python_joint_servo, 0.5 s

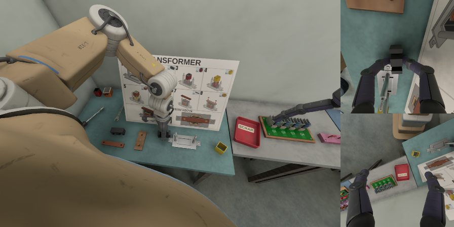R joints 136 15 -118 99 -69 41 81, 378 -165 1227, 0 0 -100, 0 100 0, 126, tips 0 -74 146, 0 74 147. L joints 92 27 -126 116 -57 -14 28, 297 224 929, 1 0 -100, 84 54 0, 23, tips 0 18 147, 0 -21 147. Torso joints 641. Base. Head 34 55. Camera 77 41 1500, 48 32 -82, 55 -83 0
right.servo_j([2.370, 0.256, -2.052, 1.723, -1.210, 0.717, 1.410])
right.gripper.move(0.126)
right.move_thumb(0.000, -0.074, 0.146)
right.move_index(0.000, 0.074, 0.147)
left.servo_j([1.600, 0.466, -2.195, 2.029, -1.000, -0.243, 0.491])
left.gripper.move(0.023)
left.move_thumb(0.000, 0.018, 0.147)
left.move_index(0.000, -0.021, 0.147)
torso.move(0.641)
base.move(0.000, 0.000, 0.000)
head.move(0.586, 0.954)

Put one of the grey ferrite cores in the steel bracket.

left.servo_j([1.599, 0.466, -2.194, 2.029, -1.000, -0.244, 0.491])
left.gripper.move(0.004)
left.move_thumb(0.000, -0.013, 0.129)
left.move_index(0.000, 0.023, 0.119)
